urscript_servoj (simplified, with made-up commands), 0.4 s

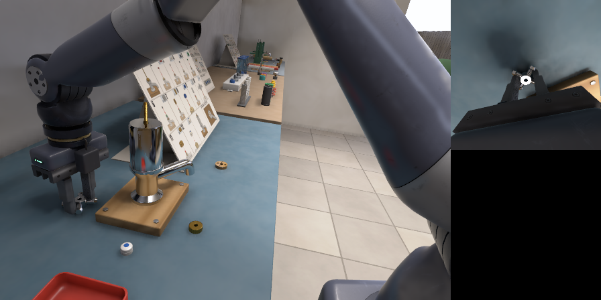R joints 27 55 62 0 63 1, 563 -256 873, -1 0 -100, -46 -89 0, 31. Torso joints 488. Camera 353 172 1194, -10 -90 -42, -99 6 11
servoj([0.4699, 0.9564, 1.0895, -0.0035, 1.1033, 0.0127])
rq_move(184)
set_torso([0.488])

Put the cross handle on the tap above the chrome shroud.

servoj([0.4710, 0.8575, 1.0343, -0.0047, 1.2561, -0.1192])
rq_move(255)
